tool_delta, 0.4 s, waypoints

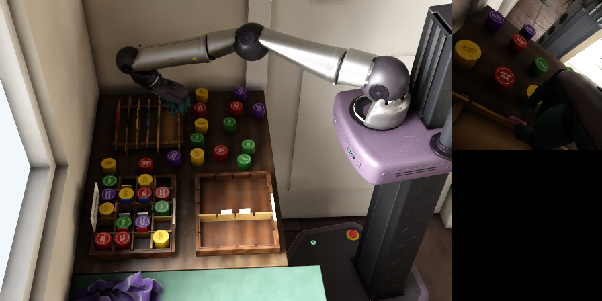R -142 1222 1342, 4 100 0, 100 -4 -1, 5, tips 15 32 124, 16 61 125, 6 43 75, -10 40 66, -21 39 60. Base. Camera 1287, 0 72 69, 100 0 0

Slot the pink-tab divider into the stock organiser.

R500501516500500500499t500500500i500500500m500500500r500500500l499500500 B500500500
